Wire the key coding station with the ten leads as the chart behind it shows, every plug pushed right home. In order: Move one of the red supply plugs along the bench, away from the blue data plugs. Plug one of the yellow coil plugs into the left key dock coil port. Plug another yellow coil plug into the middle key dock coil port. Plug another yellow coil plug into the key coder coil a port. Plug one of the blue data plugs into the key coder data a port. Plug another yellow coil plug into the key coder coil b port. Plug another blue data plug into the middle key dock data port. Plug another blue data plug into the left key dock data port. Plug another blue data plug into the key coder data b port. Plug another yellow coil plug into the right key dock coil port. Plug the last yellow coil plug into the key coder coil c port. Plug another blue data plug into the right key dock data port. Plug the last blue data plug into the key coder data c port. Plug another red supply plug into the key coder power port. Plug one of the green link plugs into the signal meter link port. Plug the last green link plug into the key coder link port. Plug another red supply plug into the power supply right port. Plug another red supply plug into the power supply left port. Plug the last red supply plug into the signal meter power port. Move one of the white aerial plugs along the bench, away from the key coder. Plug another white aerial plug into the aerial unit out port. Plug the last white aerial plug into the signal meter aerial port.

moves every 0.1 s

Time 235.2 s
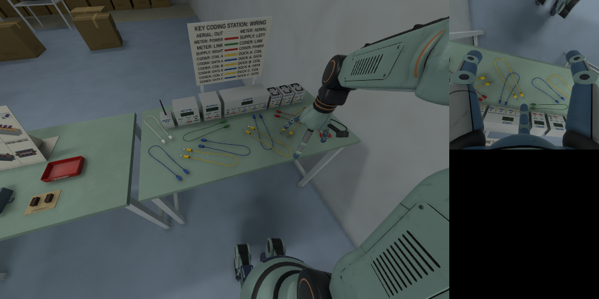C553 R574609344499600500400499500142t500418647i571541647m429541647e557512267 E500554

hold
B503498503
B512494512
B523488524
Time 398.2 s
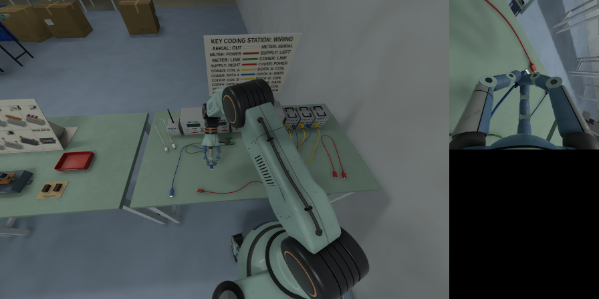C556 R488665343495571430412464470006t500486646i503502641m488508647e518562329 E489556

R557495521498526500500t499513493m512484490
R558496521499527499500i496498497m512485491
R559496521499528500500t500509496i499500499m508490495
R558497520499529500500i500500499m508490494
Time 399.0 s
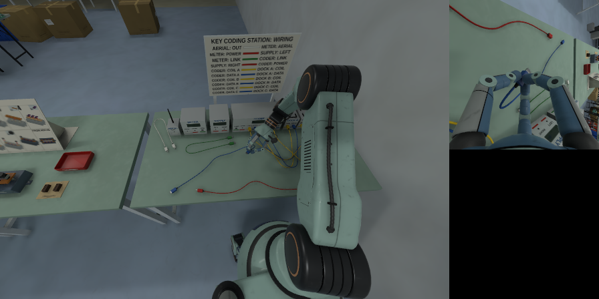C556 R537662362440567457422463551007t500486646i505503642m488509647e563555332 E489556

R557500519500531501500t499510495i502501501m509487493
R556500518500531501500t500512494i496498498m511486491
R556501518500531501500t500513493i493496496m513485490
R555502518500531501500t500515492i492496495m515484489
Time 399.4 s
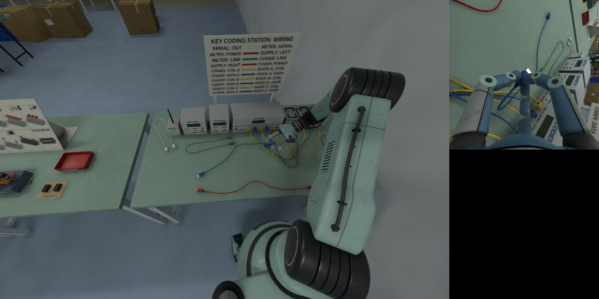C556 R559662370426566485450462578007t500486646i505503642m488509647e583555327 E489556

R555502519500531501500t499516491m516482487
R556502519501531501500t499516491i495497496m517481486
R556503519501530501500t499516491i496497497
R555504519501529501500t499516491i496497498
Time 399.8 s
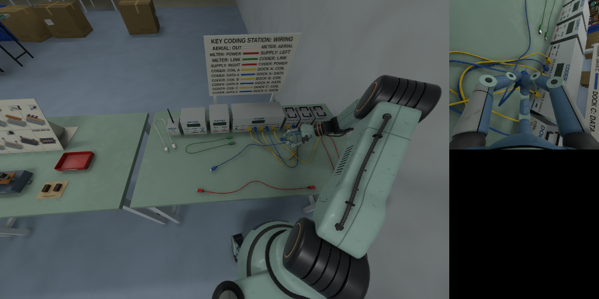C556 R586663380427564524497462592005t500486646i502502639m488509646e597557321 E489556

R554504519501528501500
R554505519501528501500
R554505520501528501500t499516491i497498498m516481486
R553506521501527500500
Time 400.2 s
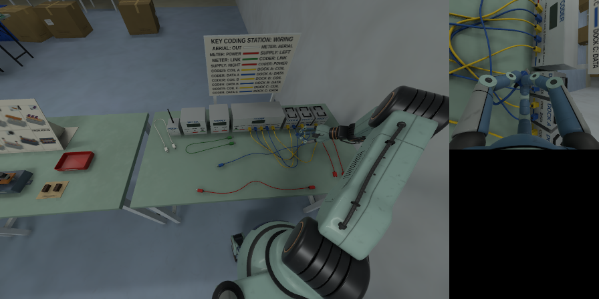C556 R611665389442563552536462585005t500486646i502501640m488509647e606561316 E489556

R553507521501526500500t499516491i498498499
R553507521502526500500
R552509522502526500500
R551511524501525499500
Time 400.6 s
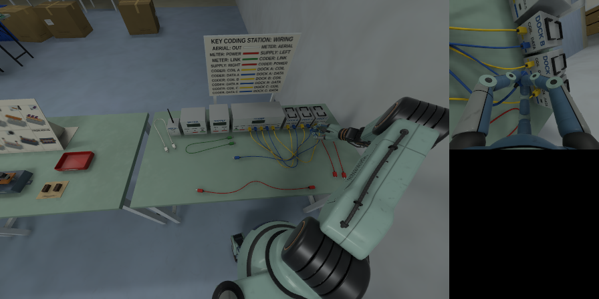C556 R636669399466561571566461565005t500486646i502501640m488509647e612567315 E489556

R550512526501525499500t499516491i499499499m516480486
R547516528502525499500
R542520528502523499500
R528521525501514499500
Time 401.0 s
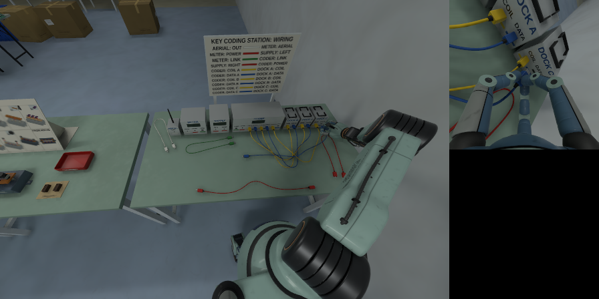C556 R656674409490560579583461540005t500486646i502501640m488508647e614580317 E489556

R514517519t499516491i500499500
R504510511
R499504504500501499500t499514493i503501503m513482489
Rt499512494i505502504m512484490
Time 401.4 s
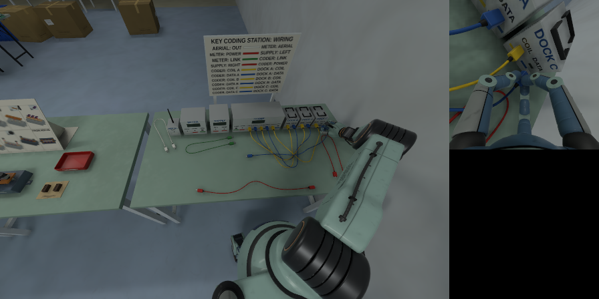C556 R662681415497560580586460533006t500486646i503502640m487509647e615588318 E489556

Rt499512494i505502503m511485491
Rt499512494i497498497m513486491
Rt500508496i500500499m509490494
R499498503497500500500i500501500
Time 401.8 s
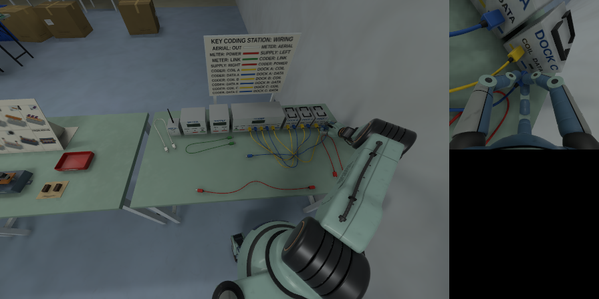C556 R662681415498560580586460533007t500486646i504502641m488509647e614588319 E489556

R498496507490499500500t500509496i501501501m509488494
R499496507488499499500i501501501m508489494
R501498505i499500500m509488494
R501500503i501500500m508489494
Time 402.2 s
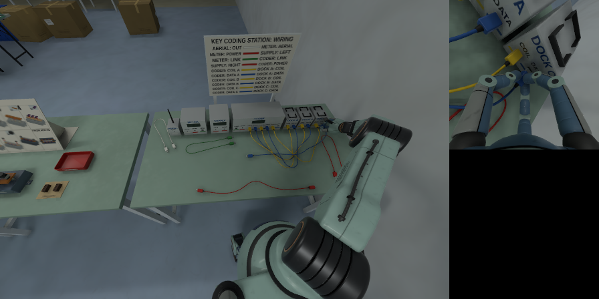C556 R661679417497570572585464538008t500486646i506503642m488509647e613588320 E489556

R500501502
R500501503
R500500504501500500500
R500500503502500500500
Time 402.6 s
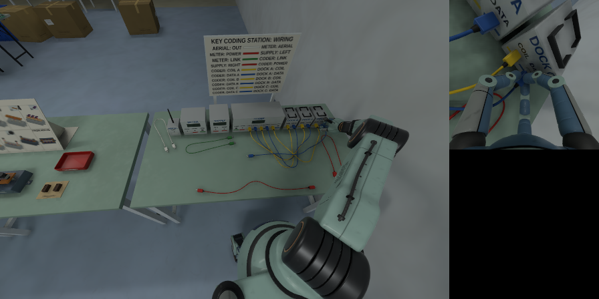C556 R661680418497569572585464538009t500486646i506503642m487509647e613589321 E489556

R500500502
Rt500510495i498499499m510488493
Rt500512494i496498498m512487491
Rt500513493i494497497m514485490
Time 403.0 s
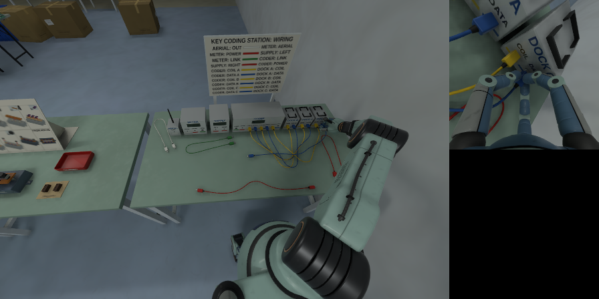C556 R661680419497568573585463538007t500486646i505502641m487509647e613590321 E489556

Rt499516491i491496494m518482486
R500500502502500501500t499523485i485492488m526478477
R500500504504500501500t499526483i483490485m529476473
R500500505504500500500t499526483i484491487
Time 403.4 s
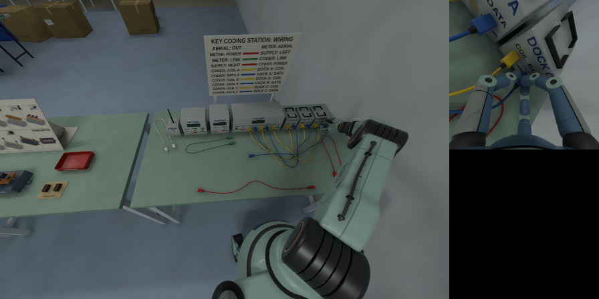C556 R662680419497566575585463537004t500487645i501501639m488509646e613590321 E489556

R499500505504500500500t499526483i486492488
R499501506503500500500t499526483i487492489
R499501507
R499501508501500500500t499525484i487493490
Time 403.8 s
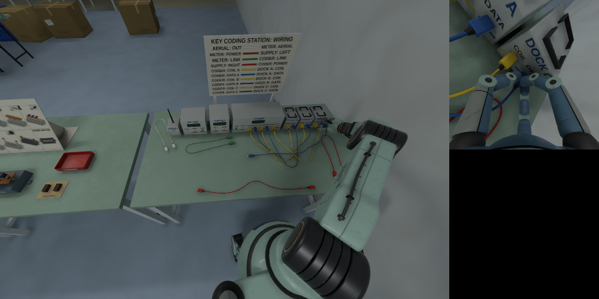C556 R661679420497564577585462535003t500486645i500500638m487508646e613591321 E489556

R499501509
hold
Rt499526484i488493492m530476473
hold
hold
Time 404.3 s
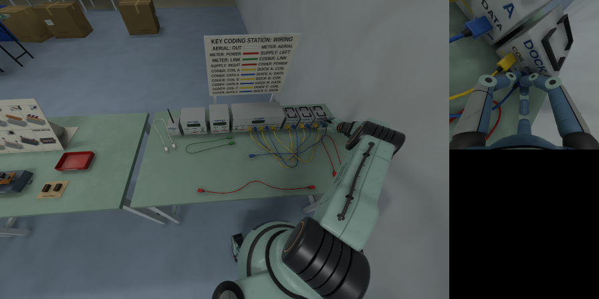C556 R661679421497564577586462535003t500486645i500500638m487508646e613592321 E489556

R499501501499500500500
R499501498
R499501498499500500500t499527482i489493491m530476472
hold
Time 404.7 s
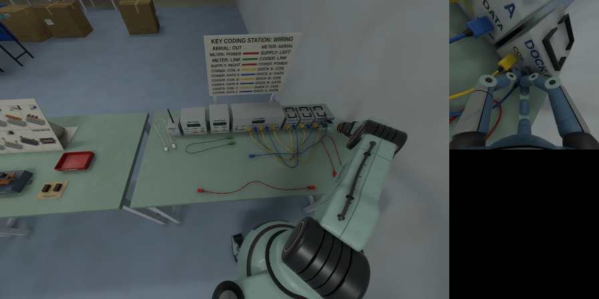C556 R661680420497565576586462535003t500486645i500500639m487508646e613591320 E489556

Rt499524484i492494493m527476475
R500500499t499527482i489493491m530475472
Rt499521488i492494494m524480481
Rt500507496i497498498m509492495
R500500498t500499500i501500500m499500500
R500499496t500497500i503501501m497501500
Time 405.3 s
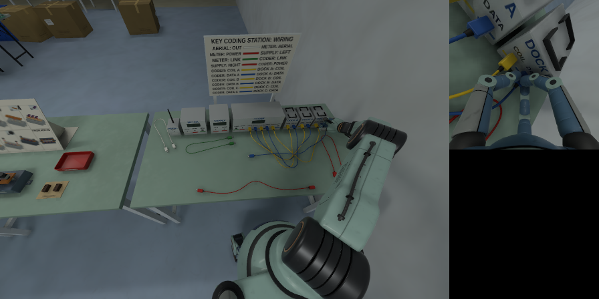C556 R661680420497565576586462535005t500485646i501501639m487510647e613591320 E489556

R500497494t500495500i504503501m496502500
R498490492t500492500i512507504m494502499
R494484488500499500500i513508505
R480479481500492500500t500497501i512507506m497500500
